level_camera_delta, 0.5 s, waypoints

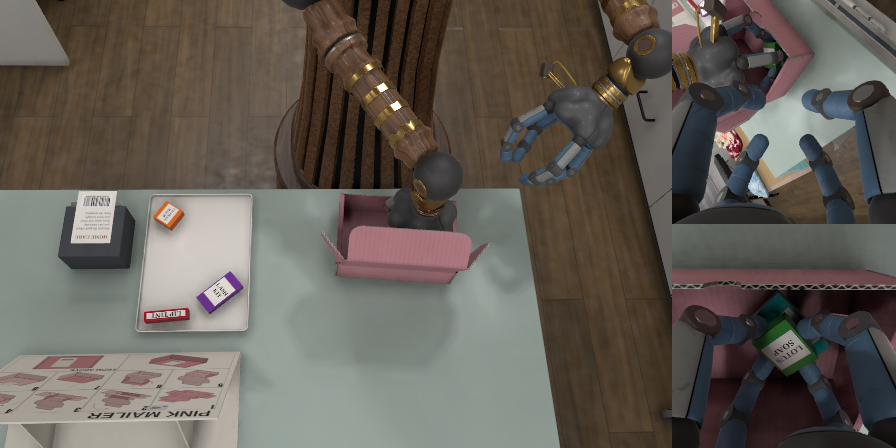R 200 1166 471, 0 100 0, 67 0 -75, 55, tips 0 -37 178, 32 0 178, 0 37 178, -27 -1 178. L 392 1005 562, -60 71 -38, 5 50 87, 60, tips 0 40 179, 40 0 179, 0 -40 179, -40 0 179. Base. Camera 2040, 3 92 40, 100 -4 0

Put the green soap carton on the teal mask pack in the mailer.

R498500502500500500485t500510496i482500492m500483493r515501493 L500500500500500500501t500501500i501500500m499500500r500500501 B500500500
